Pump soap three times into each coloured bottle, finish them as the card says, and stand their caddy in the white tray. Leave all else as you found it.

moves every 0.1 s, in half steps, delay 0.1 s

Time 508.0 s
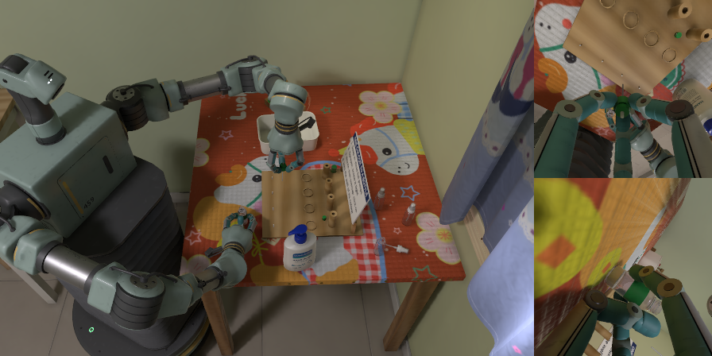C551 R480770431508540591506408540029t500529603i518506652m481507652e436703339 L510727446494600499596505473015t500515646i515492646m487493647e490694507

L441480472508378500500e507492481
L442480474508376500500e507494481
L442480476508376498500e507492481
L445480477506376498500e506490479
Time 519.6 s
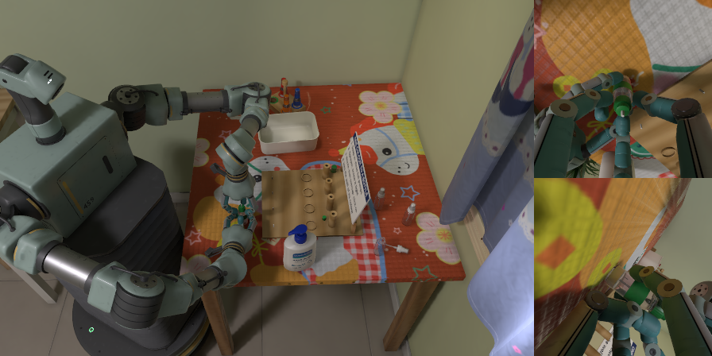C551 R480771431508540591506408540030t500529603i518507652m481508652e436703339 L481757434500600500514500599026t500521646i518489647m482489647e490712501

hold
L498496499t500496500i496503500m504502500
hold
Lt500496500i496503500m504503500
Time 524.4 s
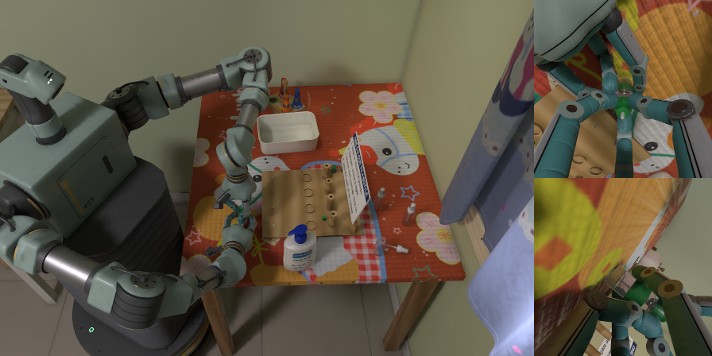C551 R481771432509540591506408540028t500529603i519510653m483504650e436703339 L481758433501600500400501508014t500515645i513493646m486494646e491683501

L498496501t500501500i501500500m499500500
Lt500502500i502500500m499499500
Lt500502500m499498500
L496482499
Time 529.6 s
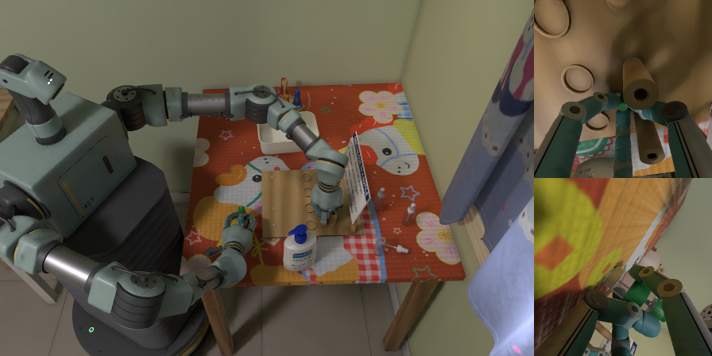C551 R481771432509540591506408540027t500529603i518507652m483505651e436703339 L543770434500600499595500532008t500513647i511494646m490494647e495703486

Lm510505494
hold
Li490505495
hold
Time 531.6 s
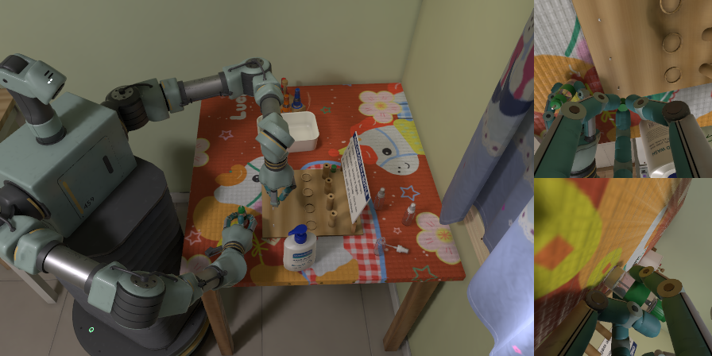C551 R481771432509540591506408540027t500529603i518507652m483504651e436703339 L500746433501600499595499532007t500512646i511494646m491495646e491692503

L385506499
L420516499
L458516498t500493497i490506494
hold
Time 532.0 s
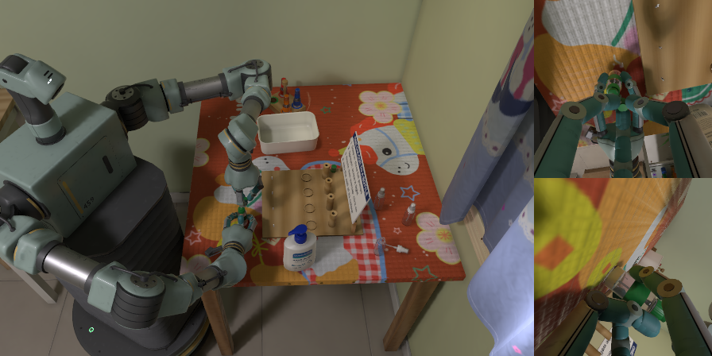C551 R481771432509540591506408540027t500529603i518507652m483505651e436703339 L483746433501600500595499532007t500512646i511494646m491495646e492694502

hold
hold
hold
hold
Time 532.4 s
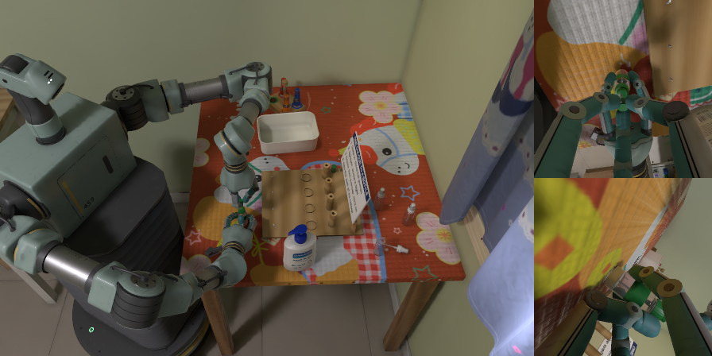C551 R481771432509540591506408540027t500529603i518507652m483505651e436703339 L481748433500600499595500532007t500512646i511494646m491495646e492695502

L496504499
L493510498
L495514497
L496512499
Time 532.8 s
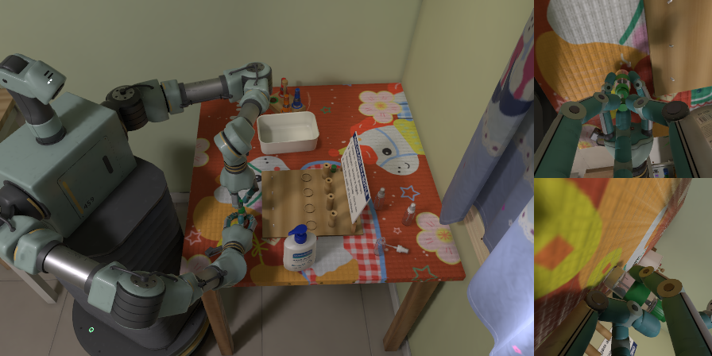C551 R481771432509540591506408540027t500529603i518507652m483505651e436703339 L481749433500600499595500532007t500512646i511494646m491495646e492696502

L498510499
L498508499
L498506499
hold
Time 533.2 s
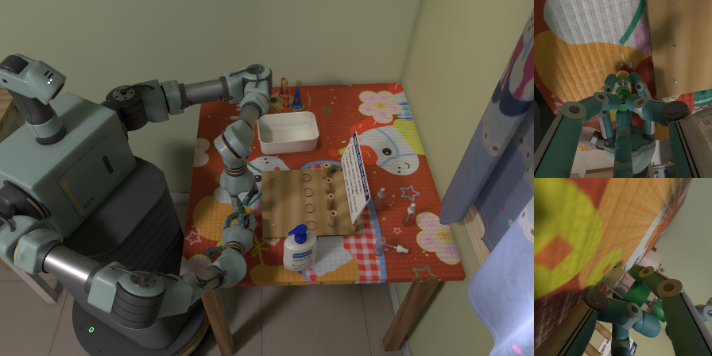C551 R481771432509540591506408540027t500529603i518507652m483505651e436703339 L481751433500600500595500532007t500512646i511494646m491495646e492697502

hold
hold
Lt500496498i495503497m505502497
L498498501t500499500i499500500m501500500
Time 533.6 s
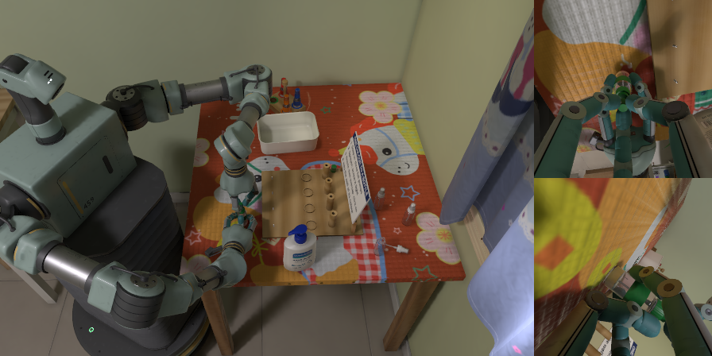C551 R481771432509540591506408540027t500529603i518507652m483505651e436703339 L481751433500600499595500532007t500512646i511495646m491495646e492697502

Lt500502500i501499500m499499500
Lt500503500i502499500m498499500
Lt500504500i503498500m497498500
Li503498500
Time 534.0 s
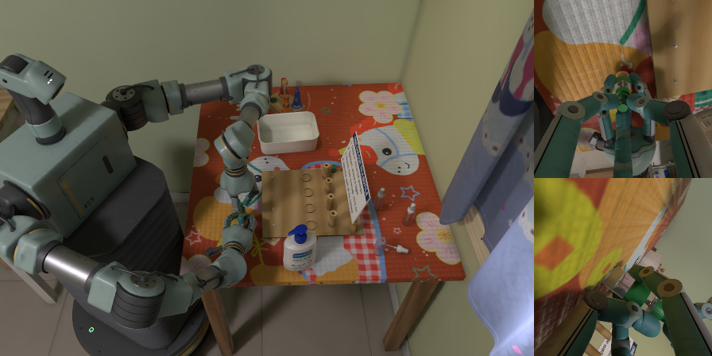C551 R481771432509540591506408540027t500529603i518507652m483505651e436703339 L481751433500600499595500532011t500514646i512493646m489494646e492697502

Lm496498500
Lt500501500
L498494501t500501500i501499500
L498492501t500501500m498499500
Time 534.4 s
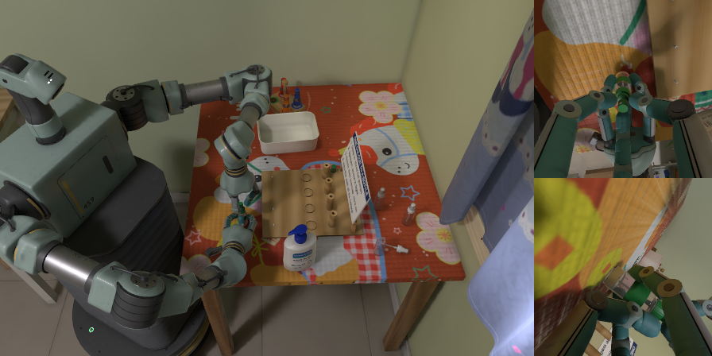C551 R481771432509540591506408540027t500529603i518507652m483505651e436703339 L481751433500600500595500532018t500517646i515492646m485492646e492697502

L498488501t500501500
L498486499
L498476499
L498470499
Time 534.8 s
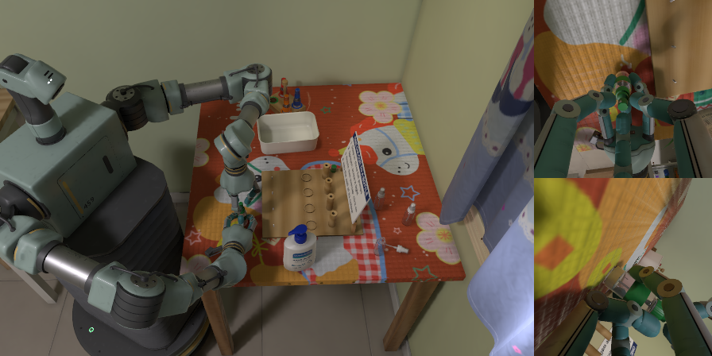C551 R481771432509540591506408540027t500529603i518507652m483505651e436703339 L481750433500600499595500532020t500518646i515491646m484491646e492697502

L498474499
hold
hold
hold
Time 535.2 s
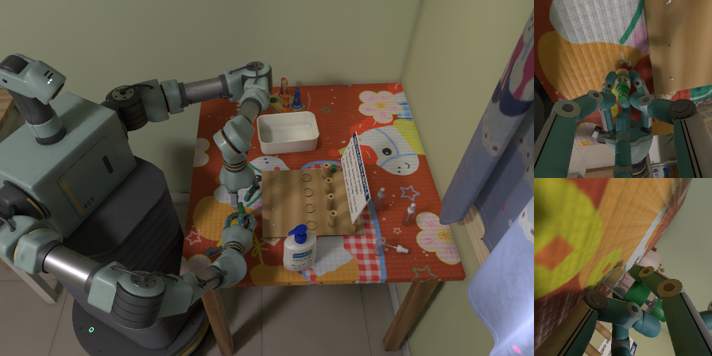C551 R481771432509540591506408540027t500529603i518507652m483505651e436703339 L481747433500600499595500532020t500518646i515491646m484491646e492694502

L498498501t500497500i497502500m503502500
L498498501502500501500t500496500m504502500
Lt500496500i497502500
Lt500496500i496502500m504502500
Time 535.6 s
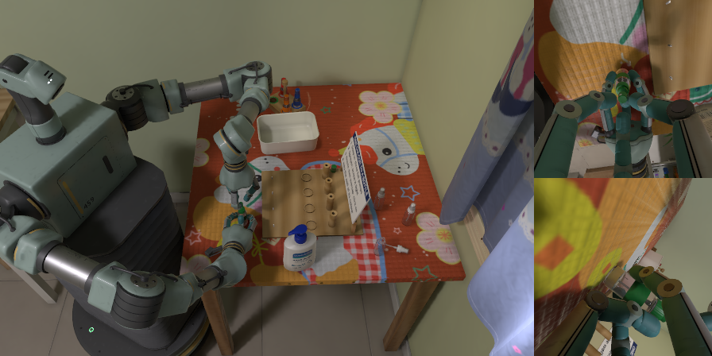C551 R481771432509540591506408540027t500529603i518507652m483505651e436703339 L481747433500600500595500532016t500516646i514492646m485492646e492694502

Lt500496500m504502500
Lt500496500i496502500m504502500
Lt500496500i496502500m504502500
Lt500496500i496502500m504502500
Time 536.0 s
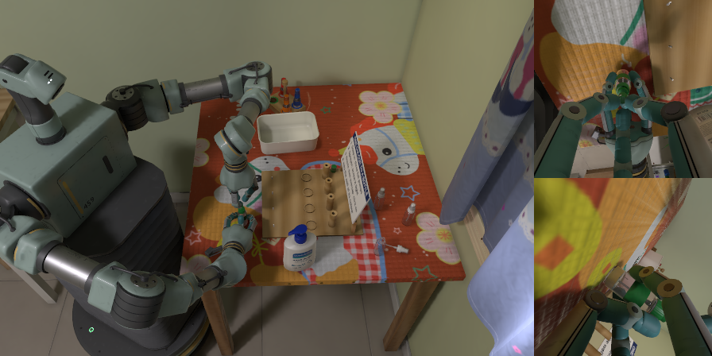C551 R481771432509540591506408540027t500529603i518507652m483505651e436703339 L481747433500600501595500532007t500511646i510494646m490494647e492694502

Lt500496500i496502500m504502500
Lt500496500i496503500m504503500
L498498501t500498499i497502498m503502498
L498500501t500496498i495503497m506504497
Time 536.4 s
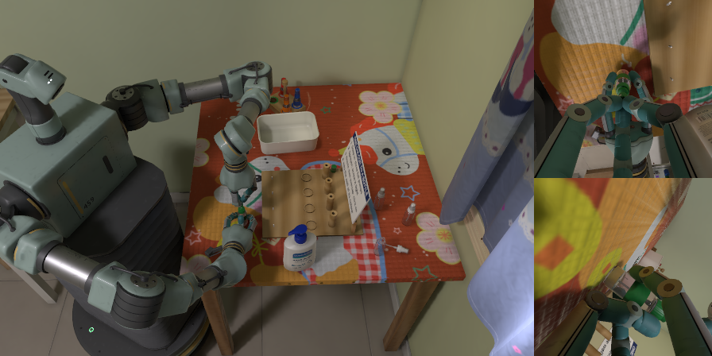C551 R481771432509540591506408540027t500529603i518507652m483505651e436703339 L481747433500600501595500532000t500508647i507496647m493496647e492694501

L498502501t500495498i494503497
L496504499
L496506499
hold
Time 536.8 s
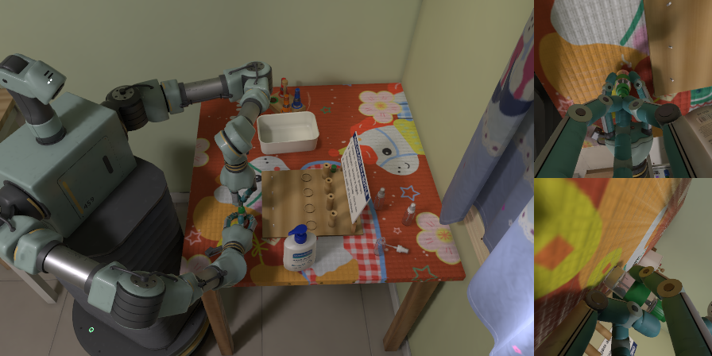C551 R481771432509540591506408540027t500529603i518507652m483505651e436703339 L481747433500600501595500532000t500507647i506496647m493496647e492695502

L498504501
L498502501i495504497
L498504501
Lt500493496i491506494m510506494
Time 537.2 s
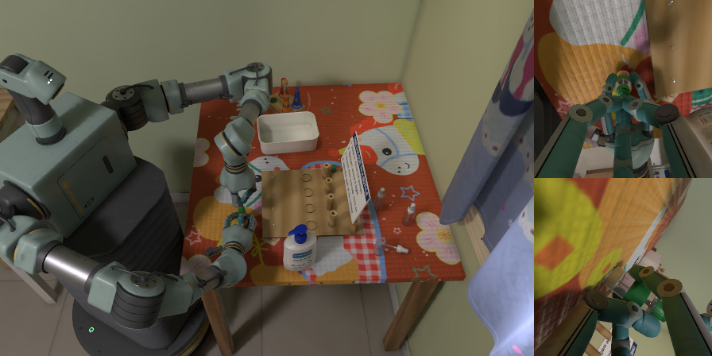C551 R481771432509540591506408540027t500529603i518507652m483505651e436703339 L481748433500600500595500532000t500507647i506496647m493496647e492695502

Lt500485491i482511487m519511487
L498502499t500478485i473516477m528516477
Lt500477484i471517475m529517475
hold
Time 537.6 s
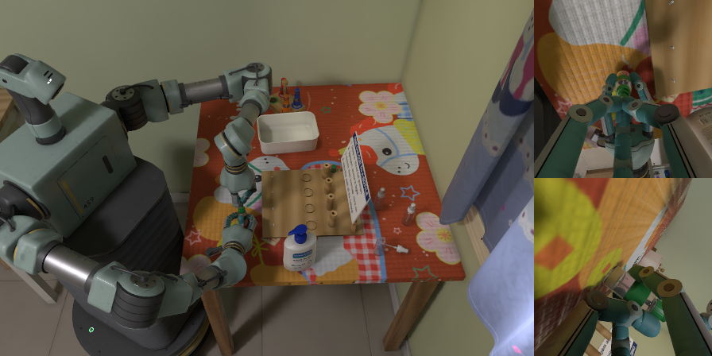C551 R481771432509540591506408540027t500529603i518507652m483505651e436703340 L481748433500600500595500532000t500506646i506496647m494496647e492696502

hold
L498502501
L498504501
L498508501
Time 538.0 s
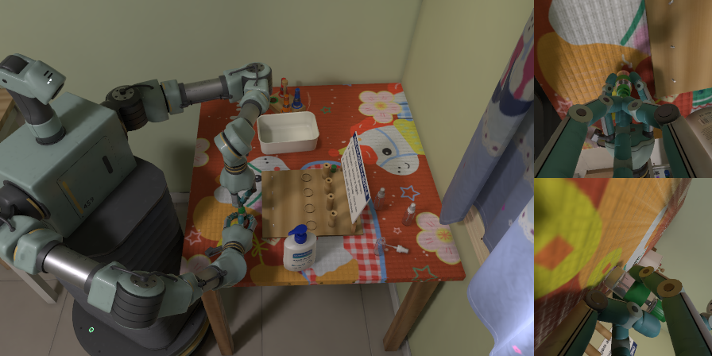C551 R481771432509540591506408540027t500529603i518507652m483505651e436703340 L481749433500600500595500532000t500506646i506496647m494496647e492696502

L498510501
L498514501
L498516501
L499520502
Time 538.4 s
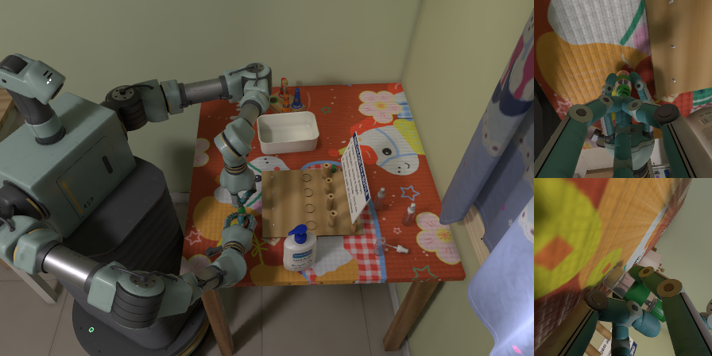C551 R481771432509540591506408540027t500529603i518507652m483505651e436703340 L481749433500600500595500532000t500506646i506496647m494496647e492696502

L499524502
L499524502
L499526502
L499526502
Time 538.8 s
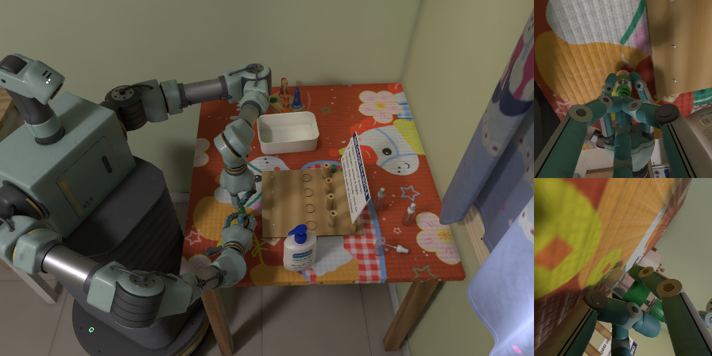C551 R480771432509540591506408540027t500529603i517507652m482504651e436703340 L481750433500600500595500532000t500506646i506496647m494496647e492697502

hold
hold
L499508502t500478485i472517476
L498494501t500486491i480512484m520512484
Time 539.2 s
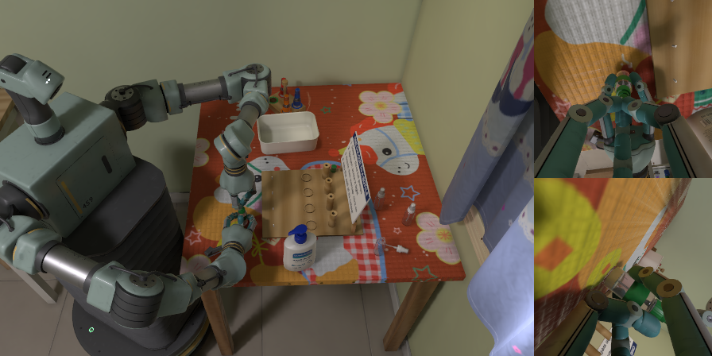C551 R480771432509540591506408540027t500529603i517507652m482504651e436703340 L480750433500600500595500532000t500506646i506496647m494496647e492697502

L496476499t500503497i498502495m502502495
L498456501500498500500t500514500i511494499m489494499
L504436505499498498500t500515501i513493501m488492501
L517432514499496496500t500512502m489493502
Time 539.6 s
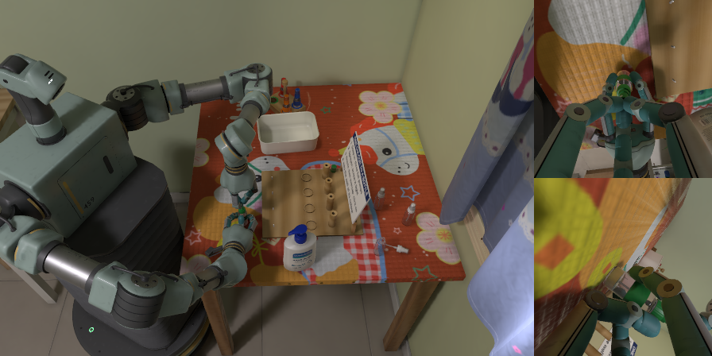C551 R481771432508540591506408540027t500529603i517507652m483505651e436703339 L481746433499600500595500532007t500513645i509495644m490495645e492694502

L546446536496492495500
L576466558496486493500
L601484578493482492500i501499500
L612492587493480490500
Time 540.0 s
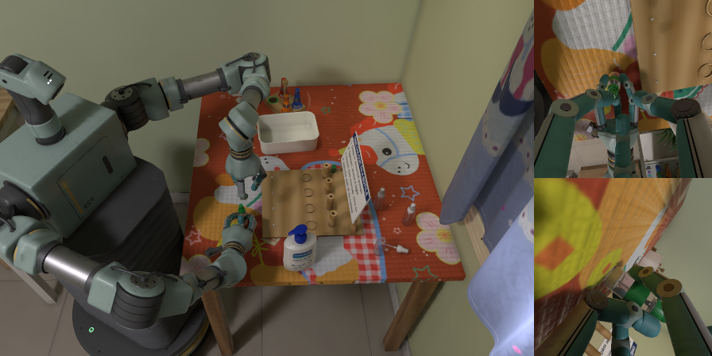C551 R481771432509540591506408540027t500529603i517507652m483505651e436703340 L488739438502600499593499536026t500521647i518490647m482490647e489690508

L619496589493478490500
L619496589495478489500
L620498591495480489500
L620498591495480489500
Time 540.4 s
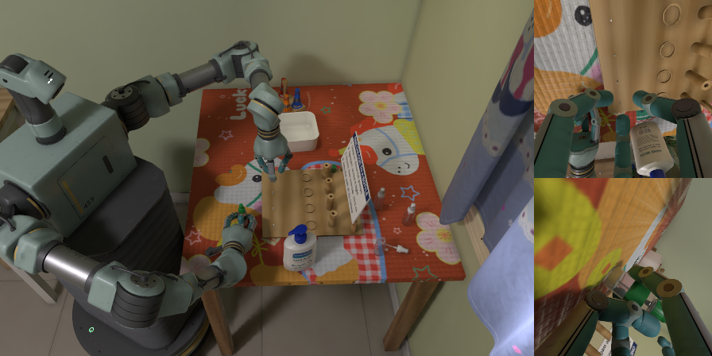C551 R481771432509540591506408540027t500529603i517507652m483505651e436703339 L510738455508600495587496549027t500522647i519489647m482489647e481690524

L620504591493478490500
L617510590493478490500
L614528587493478490500e491510511
L608548582491478490500
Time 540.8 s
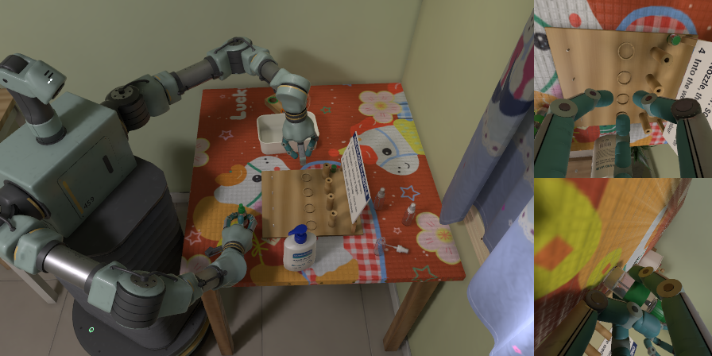C551 R481771432509540591506408540027t500529603i517507652m483505651e436703339 L531739470514599492580494559027t500522647i519489647m482489647e478692529

L595570572491480492500
L578578558493482492500
L555572536496486493500
L534556517
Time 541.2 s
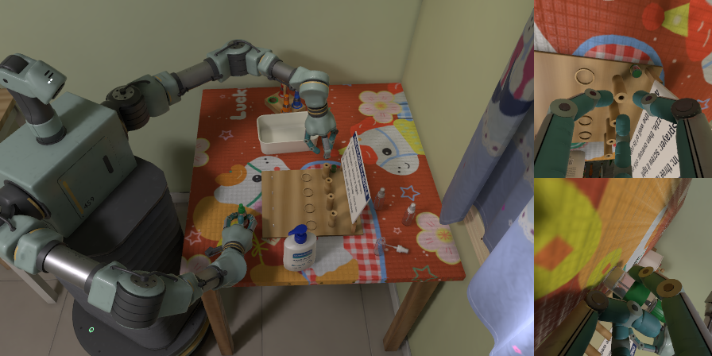C551 R481771432508540591506408540027t500529603i517507652m483505651e436703339 L547751483519598489573494568027t500522647i519489647m482489647e478696529

L516532506
hold
hold
hold
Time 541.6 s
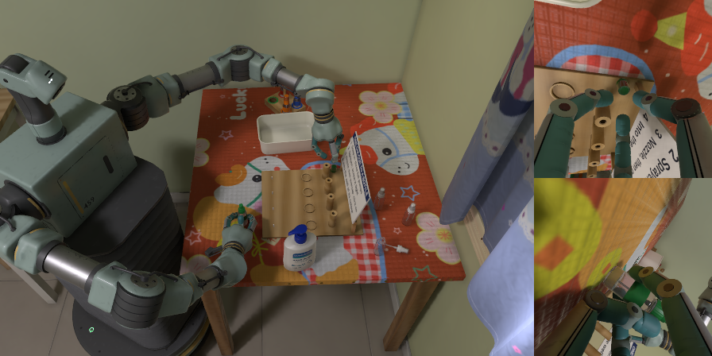C551 R481771432508540591506408540027t500529603i517507652m483505651e436703339 L551757484521597489571493570027t500522647i519489647m482489647e478698528

hold
hold
L501514496498504501500
L506530494496506499500
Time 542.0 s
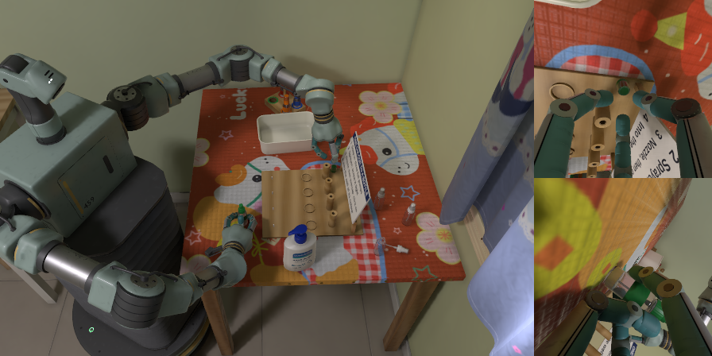C551 R481771432509540591506408540027t500529603i517507652m483505651e436703339 L551757484521597489571493570027t500522647i519489647m482489647e478698528

L510546491
L512550492
L508544491500502500500
L506534494
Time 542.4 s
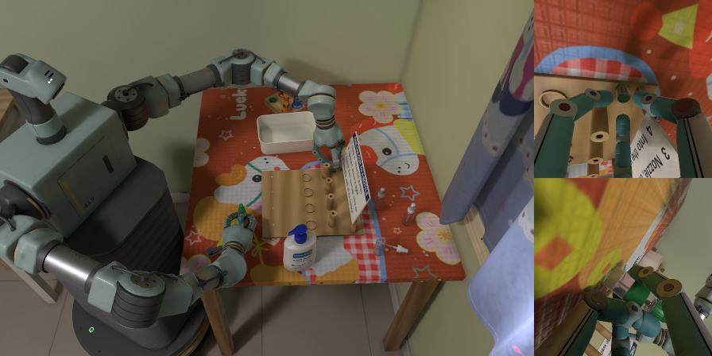C551 R481771432509540591506408540027t500529603i517507652m483505651e436703339 L553764483521597486573494568027t500522647i519489647m482489647e479701526

L501520496
hold
hold
L498496499
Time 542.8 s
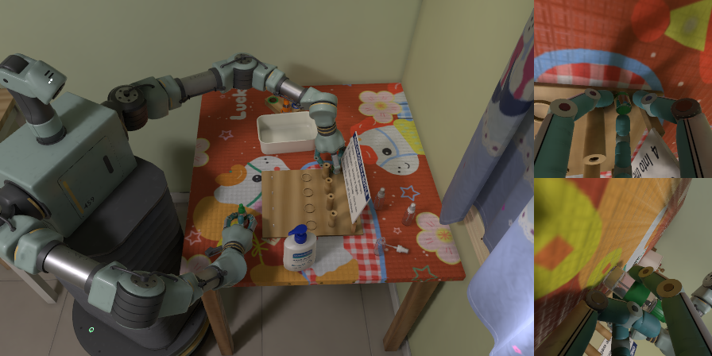C551 R481771432508540591506408540027t500529603i517507652m483505651e436703339 L554769482520597487573494568027t500522647i519489647m482489647e480703525

hold
hold
Lt500495500i496503500m504503500
hold
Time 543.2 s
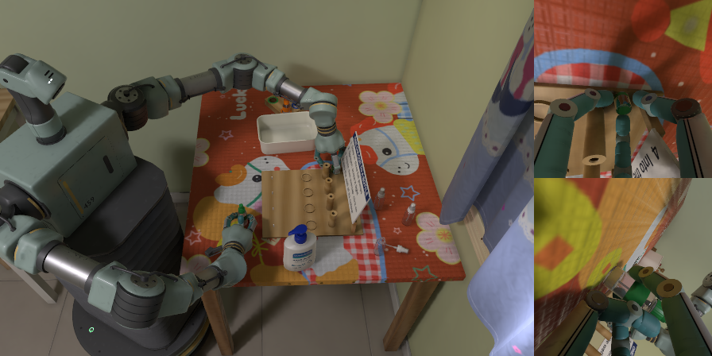C551 R481771432509540591506408540027t500529603i517507652m483505651e436703339 L554769482520597487573494568027t500522647i519489647m482489647e480703525

Lt500495500i495503500m504503500
Lt500495500i495502500m505502500
Lt500495500i495502500m505502500
Lt500497499i496502498m504502498
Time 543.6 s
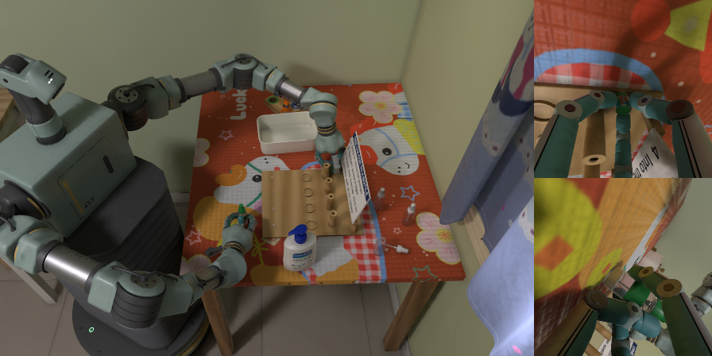C551 R481771432509540591506408540027t500529603i517507652m483505651e436703339 L554769482520597487573494568017t500517647i515492647m485492647e480703525

Lt500492495i489507493m511507493
Lt500487492i482510488m518511488
Lt500486492i481511488m519511488
Li482510489m518510489
